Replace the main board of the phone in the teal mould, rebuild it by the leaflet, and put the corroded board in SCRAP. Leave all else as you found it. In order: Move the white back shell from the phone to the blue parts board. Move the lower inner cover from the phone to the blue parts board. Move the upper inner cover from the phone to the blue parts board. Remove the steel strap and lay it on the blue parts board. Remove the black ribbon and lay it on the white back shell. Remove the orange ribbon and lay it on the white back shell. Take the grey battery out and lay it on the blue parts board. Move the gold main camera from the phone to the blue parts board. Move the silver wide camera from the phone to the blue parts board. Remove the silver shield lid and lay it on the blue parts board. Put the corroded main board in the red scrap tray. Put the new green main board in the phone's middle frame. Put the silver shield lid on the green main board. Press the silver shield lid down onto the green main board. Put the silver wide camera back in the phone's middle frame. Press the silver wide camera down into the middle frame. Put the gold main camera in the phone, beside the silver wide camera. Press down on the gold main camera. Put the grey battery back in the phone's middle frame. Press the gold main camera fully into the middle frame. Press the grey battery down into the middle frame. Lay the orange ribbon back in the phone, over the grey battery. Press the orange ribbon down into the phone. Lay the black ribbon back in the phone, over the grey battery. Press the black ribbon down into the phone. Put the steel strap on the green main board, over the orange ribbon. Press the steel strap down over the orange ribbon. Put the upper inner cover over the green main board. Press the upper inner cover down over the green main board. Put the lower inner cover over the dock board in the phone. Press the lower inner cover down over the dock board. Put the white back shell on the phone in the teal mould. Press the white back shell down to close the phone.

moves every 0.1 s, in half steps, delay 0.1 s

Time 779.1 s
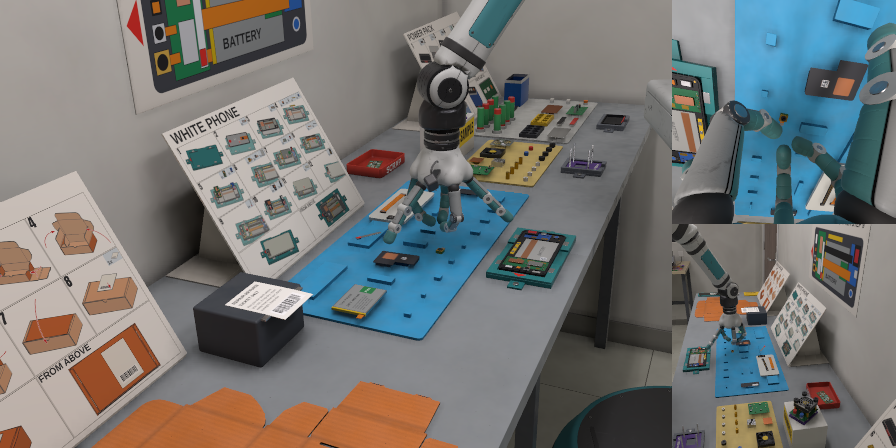C523 R539635548498600500467500594018t500483632i612464629m510514633r490514633l387463629e607496560

Ri500500501
R501498502
hold
R503508503i501500499
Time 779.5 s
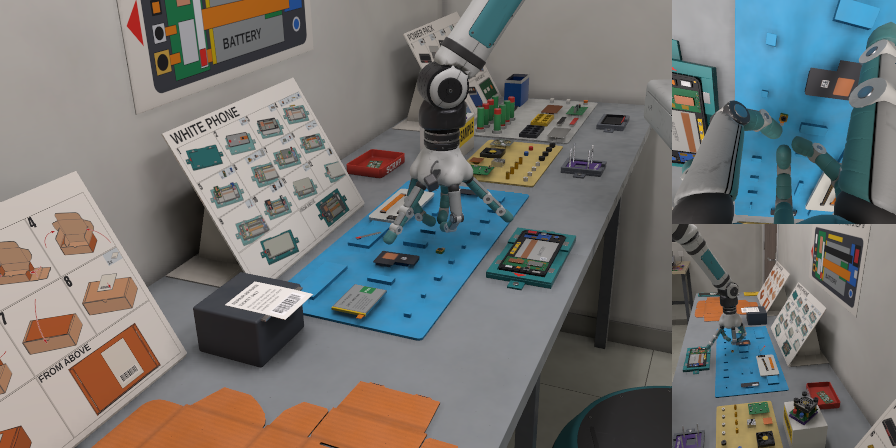C523 R539635548498600500467500594018t500483632i612464630m510514633r490514633l387463629e607496560

R503522503
R503534503499502502500
R504538501i502499498
R504532501
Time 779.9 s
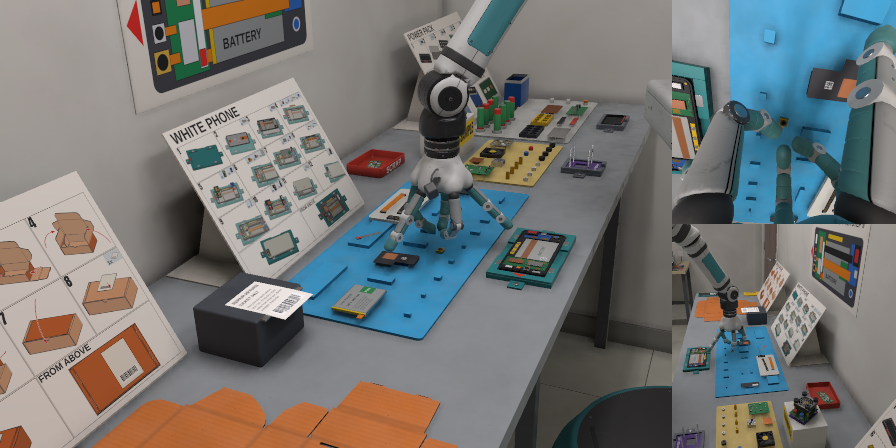C523 R539639548498600500468500595018t500483632i611464631m510514633r490514633l387463629e604498560

R502522501
R501514502i501500499
R501508502
R502504501
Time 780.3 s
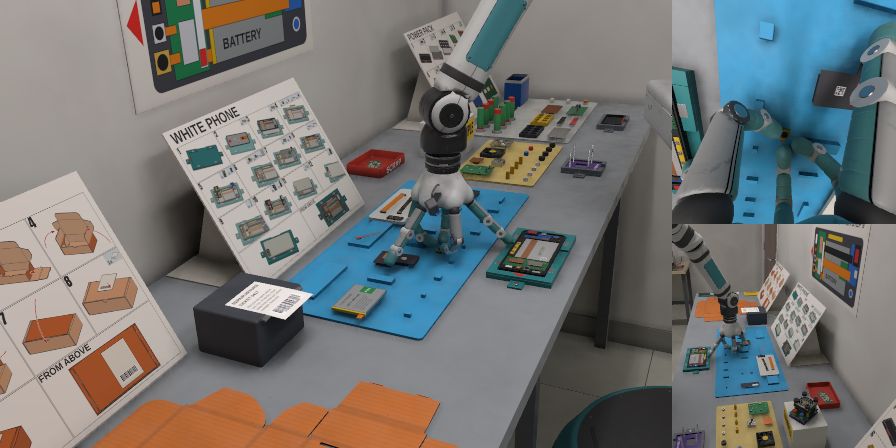C523 R539645548498600500468499595018t500483632i613463629m510514633r490514633l387463629e601501560

hold
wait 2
Rt500503500m498497500r502497500
Rt500504500m497496500r503496500
Rt500504501m497496500r503496500
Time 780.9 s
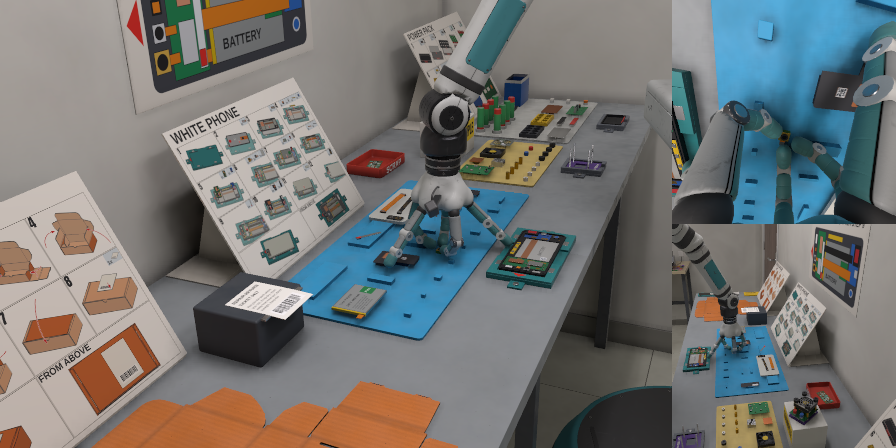C523 R539646548497600500468499595018t500483632i613464629m510514633r490514633l387463629e601502559

Rt500504501m497496500r503496500
Rt500505500m497496500r503496500
Rt500501499m499499499r501499499
R503500503t500503497i497501503m498497497r502498497l502501501
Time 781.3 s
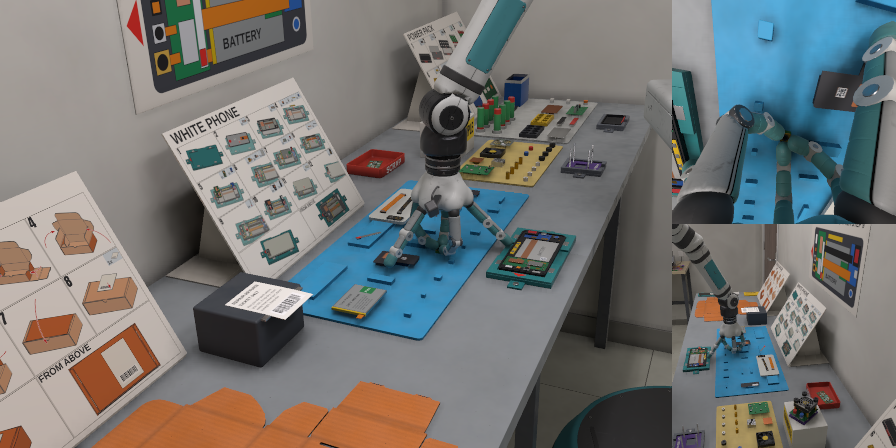C523 R539646548497600500468499595009t500487634i613464629m507510634r492510634l387463629e601501559

Rt500504496i494502505m498497496r503497496l505502505
Rl506502505
R502496501i494502505l506502505
Ri494502505l507502506
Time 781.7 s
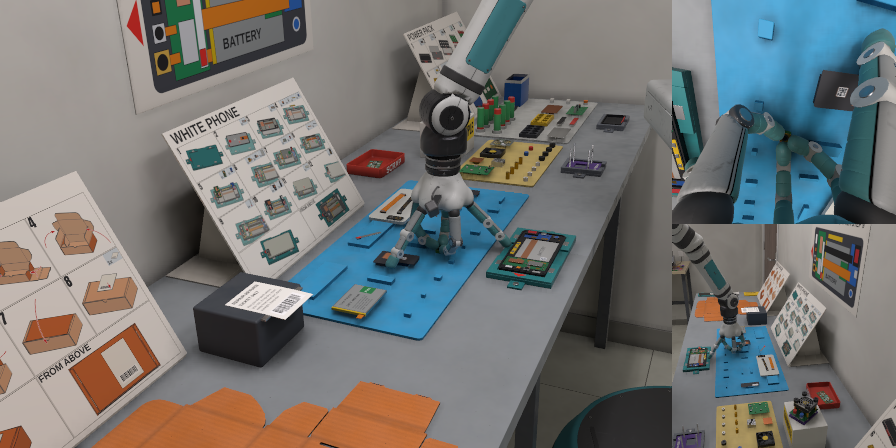C523 R539646548497600500468499595009t500487633i608465633m507510633r492510633l390464632e601502560

R499496502i494502505
R501496502500500500500i494502504
Ri495501503l501500501
R502492501
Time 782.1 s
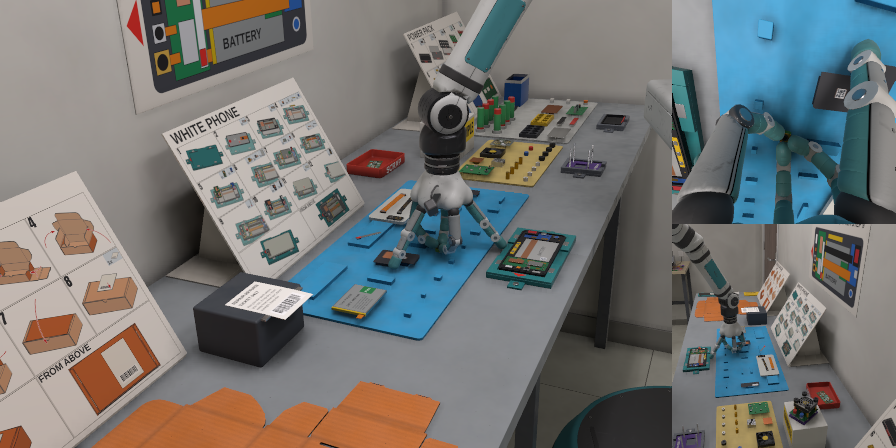C523 R539645548498600500468500595009t500487633i602467638m507510633r492510633l397466638e601501560

R502488501i495501503r503498497
R502482501
R502476501
R507464498i497501501
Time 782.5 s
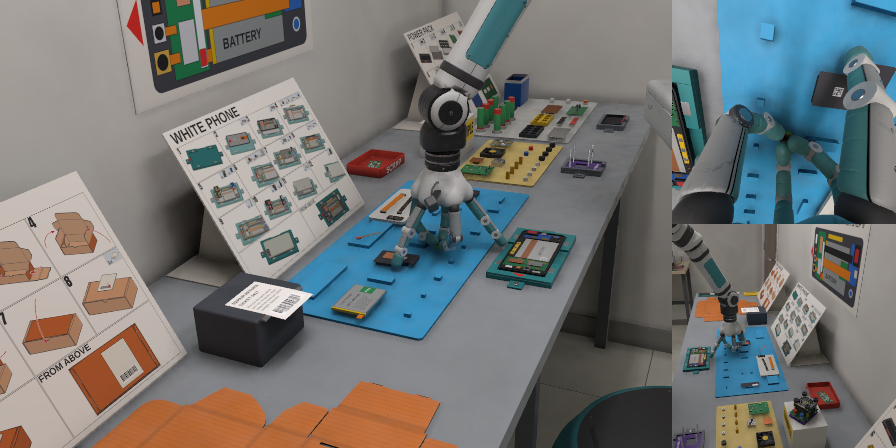C523 R539643548498600500468500595009t500487633i597468641m507510633r492510633l398467638e602500560

R515448492
R536448475500498500500
R566466451501496498500
R588482434501494498500
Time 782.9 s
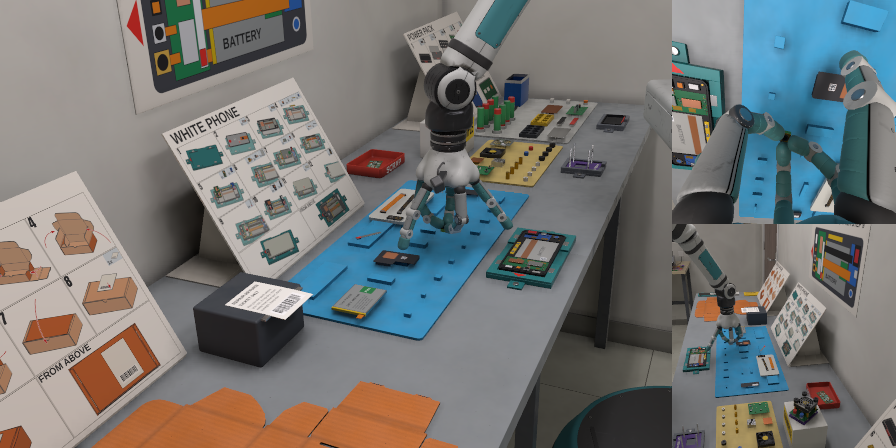C523 R543634545498600500467500595010t500487633i593469643m507510633r492510633l398467638e609494559

R596490428499494498500
R593494429499494498500
R585496435501494498500
R571498448
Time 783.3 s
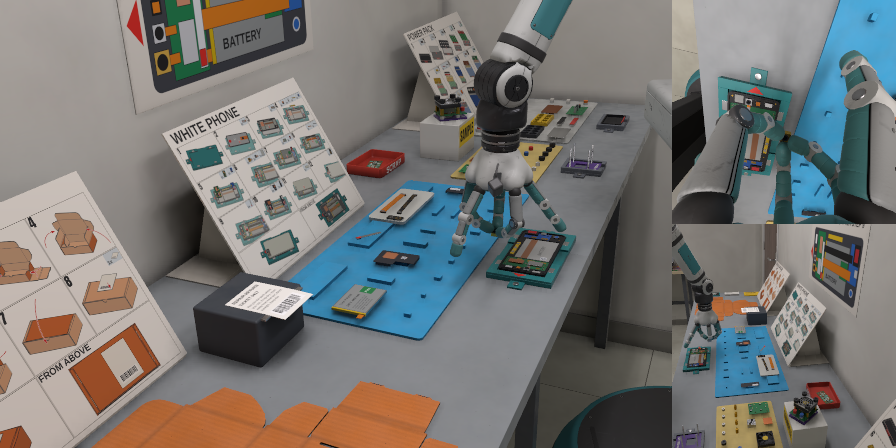C523 R562632530499600500463500593010t500487633i594469642m507510633r492510633l398467638e620487553

R555502462499496498500
R533504478
hold
R502500499
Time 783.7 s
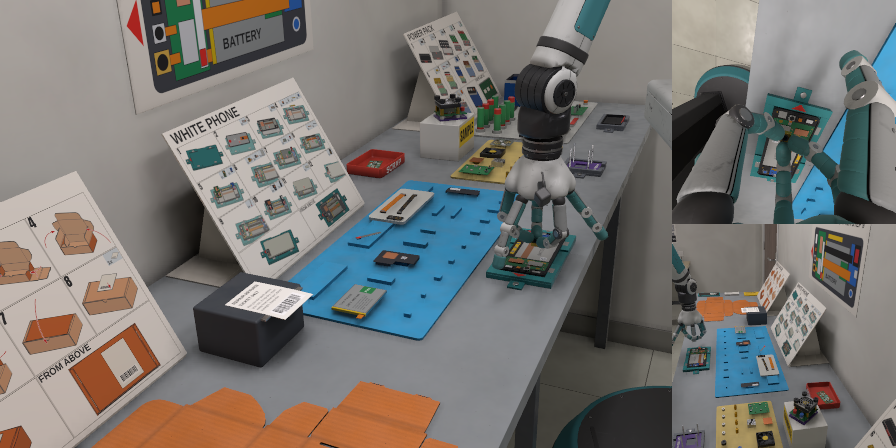C523 R575632521500600500460500592010t500487633i594469642m507510633r492510633l398467638e625485549

hold
hold
hold
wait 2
R501516502
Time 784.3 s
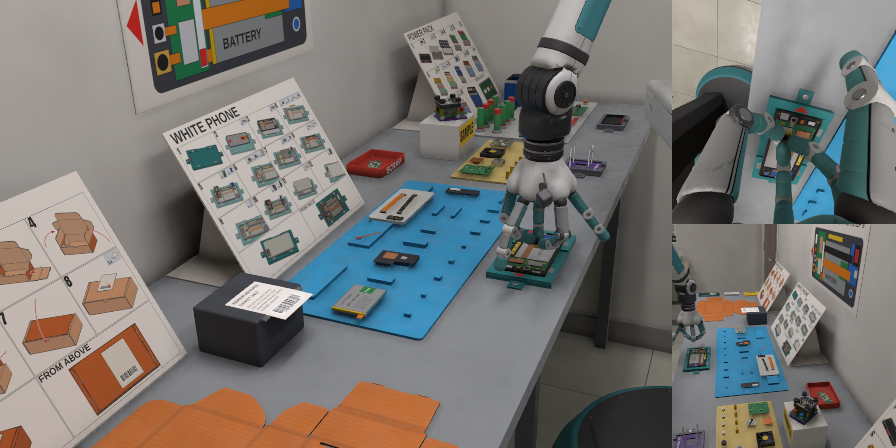C523 R575632521500600500460500592010t500487633i594469642m507510633r492510633l398467638e625485548

R502532501
R502538501
R502534501
R501526502
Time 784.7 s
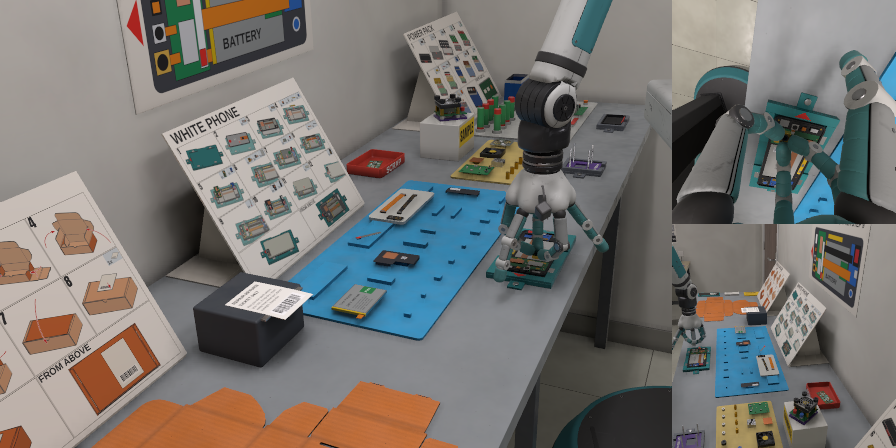C523 R575638520500600500460500592010t500487633i594469642m507510633r492510633l398467638e621488546

R503516503
R504510501
R502506501
R501502502
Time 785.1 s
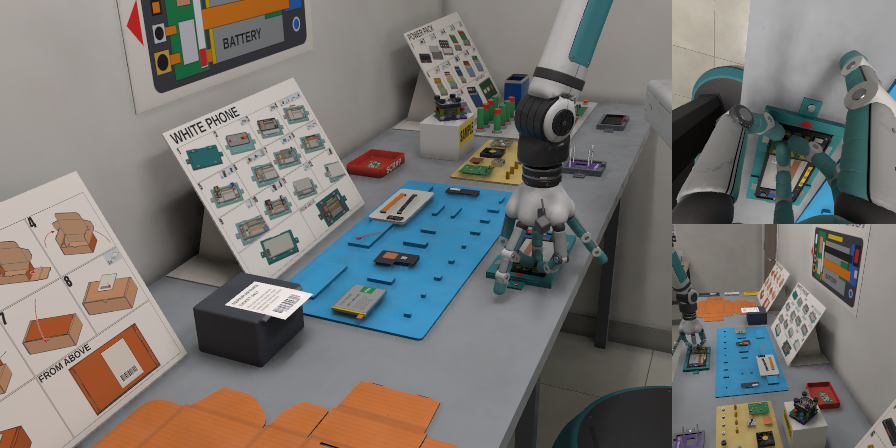C523 R575643520500600500460500592010t500487633i594469642m507510633r492510633l398467638e618491545

R503500503499498502500
R501498502499500502500
R500498500500504500500
R500498500500502500500
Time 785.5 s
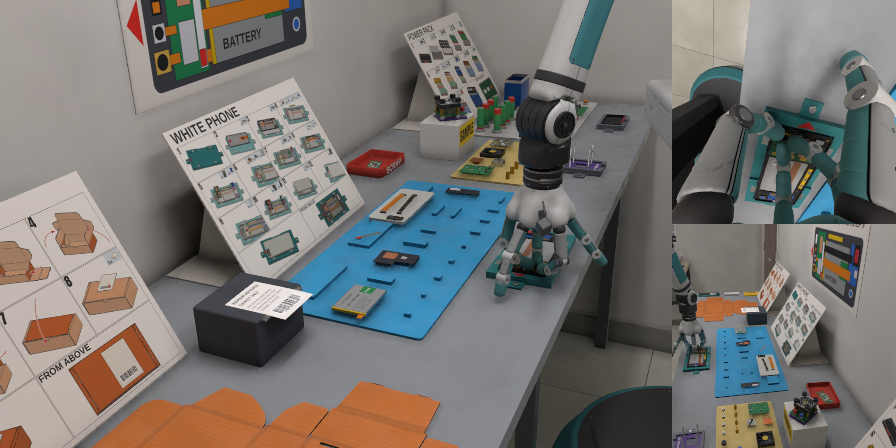C523 R575644521500600500460500592010t500487633i594469642m507510633r492510633l398467638e618491544

R502500499500498500500
hold
R504498501500502500500
R503498503
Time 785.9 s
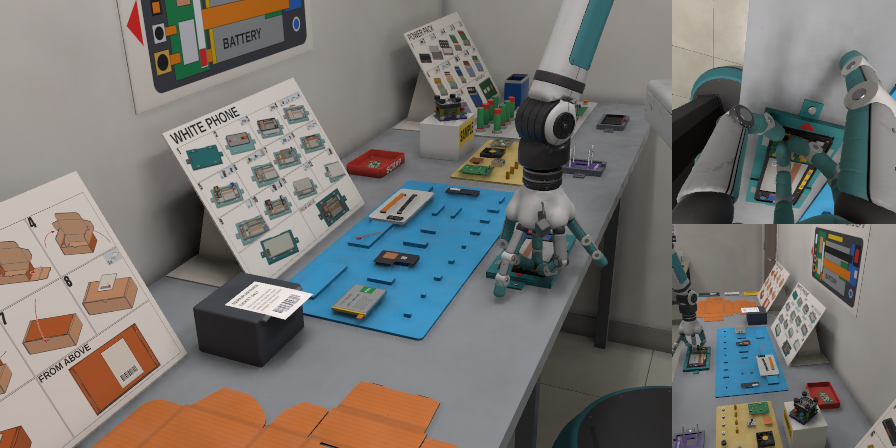C523 R575644520500600500460500592010t500488633i594469642m507511633r492511633l398467638e617491544

R501498502500498500500
R501500502500498500500
R499500502500502500500
R500498500500500500500
